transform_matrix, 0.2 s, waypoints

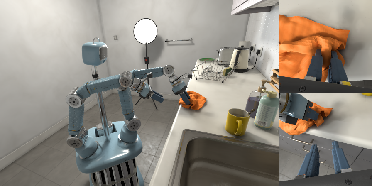R 340 309 985, 25 76 -59, 95 -31 0, 29. L 358 490 928, 46 32 -82, 57 -82 0, 18. Camera 1012 -49 1350, -87 30 -39, 36 93 -7
right matrix: 0.183 0.950 0.253 0.340 0.563 -0.312 0.765 0.309 0.806 0.002 -0.592 0.985; gripper: 0.029
left matrix: 0.677 0.571 0.464 0.358 0.471 -0.821 0.324 0.490 0.566 -0.001 -0.824 0.928; gripper: 0.018

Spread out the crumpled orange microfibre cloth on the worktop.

right matrix: 0.168 0.956 0.240 0.329 0.551 -0.293 0.781 0.324 0.817 0.001 -0.576 0.980
left matrix: 0.677 0.570 0.466 0.358 0.468 -0.822 0.324 0.491 0.568 -0.001 -0.823 0.931; gripper: 0.030
